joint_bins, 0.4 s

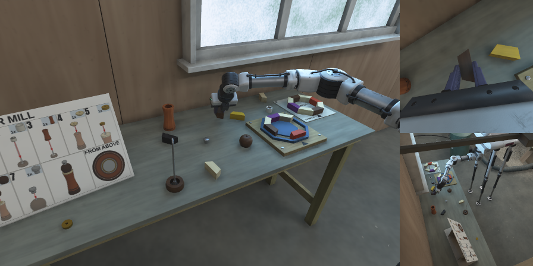R joints 7 95 -99 60 67 -78 -98, 958 206 70, 50 -22 -84, -41 -91 -1, 27. Torso joints 559. Base. Camera 197 846 617, 68 -47 -57, -56 -83 2

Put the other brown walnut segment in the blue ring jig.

188 142 134 212 132 126 138 1 128 128 128 128
